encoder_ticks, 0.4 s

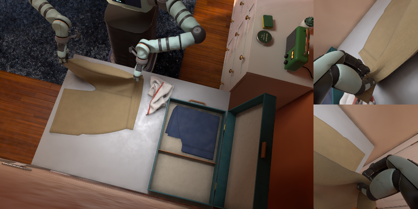R joints 100 73 -72 110 95 -87 90, 579 -202 228, -1 0 -100, 100 0 -1, 1, tips 14 37 102, 18 51 105, 3 50 104. L joints 94 72 -82 123 78 -82 106, 531 184 133, 0 1 -100, -100 -1 0, 1, tips 15 -36 102, 19 -50 105, 3 -49 104. Torso joints 164. Base. Camera 1125 361 1495, -32 -2 -95, -25 97 7
3184,2884,1227,3305,3130,1059,3070,1,14,37,102,18,51,105,3,50,104,3117,2873,1118,3450,2930,1115,3251,1,15,-36,102,19,-50,105,3,-49,104,164,0,0,2048

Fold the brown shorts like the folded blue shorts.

3183,2883,1227,3304,3130,1059,3069,0,16,59,89,17,32,96,4,42,100,3117,2875,1118,3452,2932,1114,3252,0,16,-60,89,16,-30,96,4,-40,100,164,1,0,2048
